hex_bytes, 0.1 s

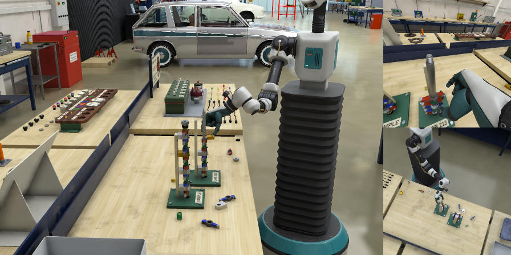R 73 611 1732, -33 87 -38, -76 0 65, 35, tips 15 12 124, 15 81 126, 6 43 74, -10 41 66, -21 39 60. Base. Camera 1587, 0 32 95, 100 1 0

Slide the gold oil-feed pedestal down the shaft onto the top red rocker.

8008008008008008009F8800800800800800800800800800800800800800800800800800800
